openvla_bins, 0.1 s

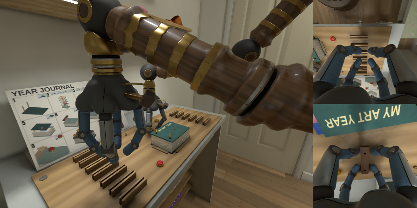R -34 122 751, 0 95 30, -100 0 2, 58, tips 0 -38 179, 39 0 179, 0 39 179, -39 0 179. L -99 109 347, 0 95 30, 12 29 -95, 34, tips 0 27 179, 26 0 179, 0 -26 179, -26 0 179. Base. Camera 1168, -1 -95 -30

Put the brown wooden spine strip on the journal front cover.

128 128 128 128 128 128 72 128 130 128 126 128 128 128 126 128 131 128 128 128 128 128 128 128 128 44 128 128 128 128 128 128 128 128 128 128 128 128 128 128 128
